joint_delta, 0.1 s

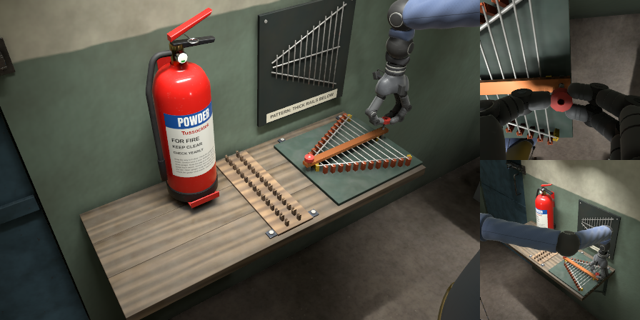R joints 94 100 -116 77 -72 7 -159, 338 -975 77, -3 8 -100, -68 -73 -4, 18, tips 0 -22 158, 15 19 159, -15 18 160. Torso joints 730. Base. Camera 289 333 925, 31 -71 -63, -92 -39 -2

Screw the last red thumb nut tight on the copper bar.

R496491496496501496506485t500512495i500490496m500490495 B500500500
